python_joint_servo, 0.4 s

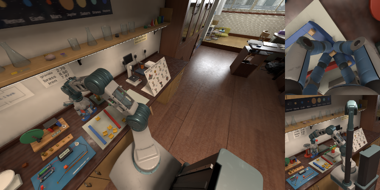R joints 32 -54 36 86 0 59 98, 609 83 126, -1 0 -100, 25 -97 0, 13, tips 0 -15 157, 15 0 157, 0 17 157, -14 0 157. Torso joints 565. Base. Camera -5 104 778, 47 -51 -72, -74 -68 0
arm.servo_j([0.552, -0.946, 0.628, 1.498, -0.002, 1.030, 1.709])
arm.gripper.move(0.013)
arm.move_thumb(0.000, -0.015, 0.157)
arm.move_index(0.015, 0.000, 0.157)
arm.move_middle(0.000, 0.017, 0.157)
arm.move_ring(-0.014, 0.000, 0.157)
torso.move(0.565)
base.move(0.000, 0.000, 0.000)

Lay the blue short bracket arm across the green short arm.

arm.servo_j([0.609, -0.938, 0.521, 1.483, 0.040, 1.194, 1.288])
arm.gripper.move(0.000)
arm.move_thumb(0.000, 0.011, 0.139)
arm.move_index(-0.022, 0.000, 0.129)
arm.move_middle(0.000, -0.022, 0.128)
arm.move_ring(0.022, 0.000, 0.128)
